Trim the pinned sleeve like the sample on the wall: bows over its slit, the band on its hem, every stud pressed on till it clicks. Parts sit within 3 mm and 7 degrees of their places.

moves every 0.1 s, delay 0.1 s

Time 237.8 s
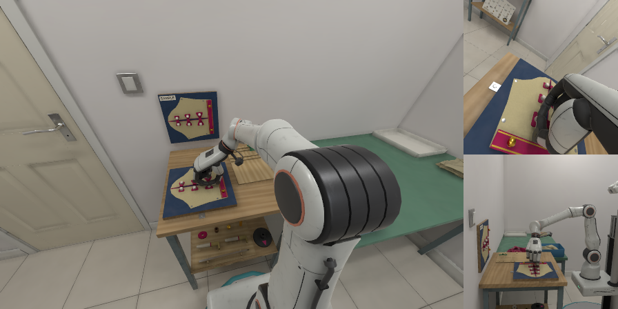C537 R473632368499600500400499492000t525558652i528573653m510564590r486559581l469559573e527537280 E486537

R500500500500500500500
R501500500500500499500
hold
hold
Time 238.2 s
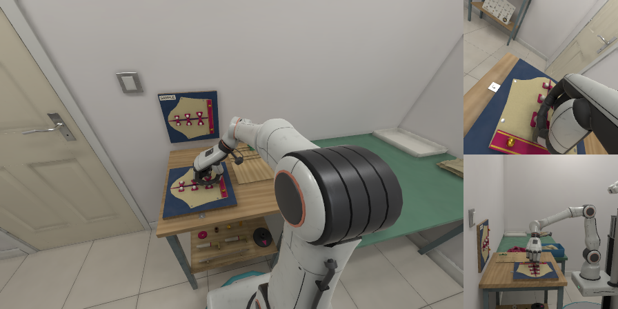C537 R474631368499600500400499492000t524558653i527573655m510564589r485561580l469559572e528536280 E486537

hold
hold
R502487498500499499500
R502474498
R501477499r500501499
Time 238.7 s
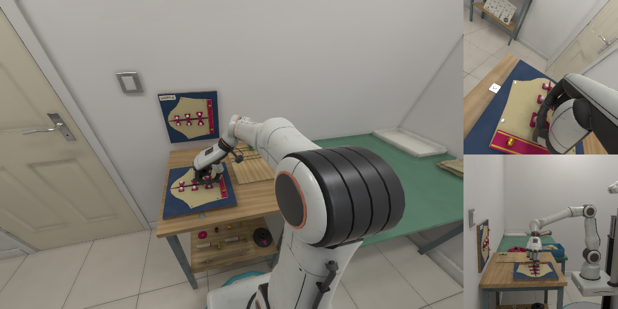C537 R474627367500600499400500491000t524558654i527572655m510564589r485561580l469559572e528536279 E486537

hold
hold
hold
R501489500
R503478502501500500500t502512494i502490494m500499503r500499502l501499502
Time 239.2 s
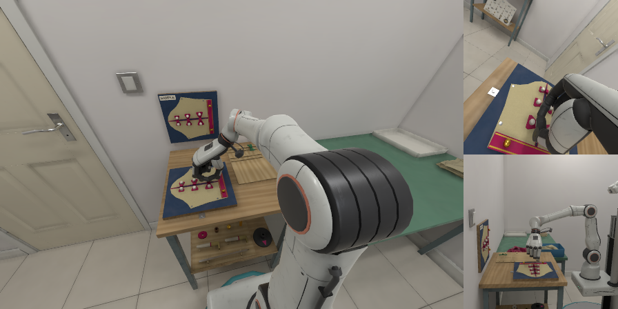C537 R474624367500600500400500491000t524558654i527573655m510564589r486561579l469559572e528536278 E486537

R510467506506500499500t501499498i500503499m499499508r500498505l501498505
R517462510512500497500t500486501i498516501m499498514r501495510l502496508
R526460517520500496500t499479501i496522501m500498511r500497511l501497509
R534463522526500494500t499477503i496524501m500500507
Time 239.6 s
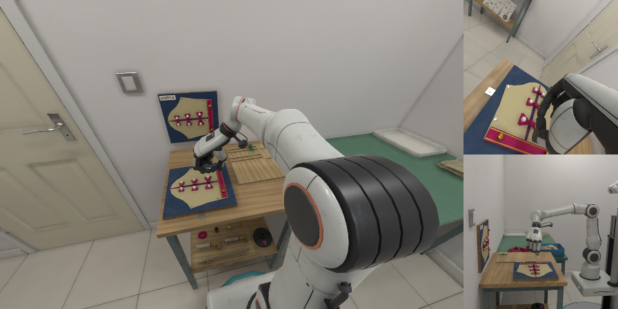C537 R478611371502600509400503491000t525555653i528578655m509562598r486558585l469557577e529536272 E486537

R537470524528500493500t495481509i495519509m500500503
R537475525529500493500t496485516i496517519r500500502l501500502
R537478526528500493500t499488518i499508518r500500501
R538479527528500493500t503492512
